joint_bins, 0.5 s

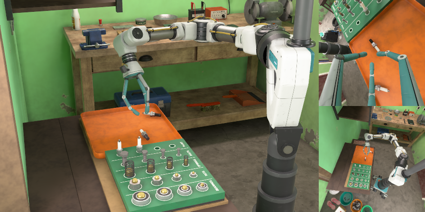R joints 82 59 -77 100 118 -88 89, 507 -213 98, -27 49 -83, 59 -60 -55, 35, tips 0 -24 200, 21 12 199, -21 12 199. Torso joints 358. Base. Camera 401 1334 825, 3 -91 -41, -100 -3 -1

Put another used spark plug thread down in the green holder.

135 143 119 148 98 126 195 52 128 128 128 128 128 128 128 128 128 128 128 128 128
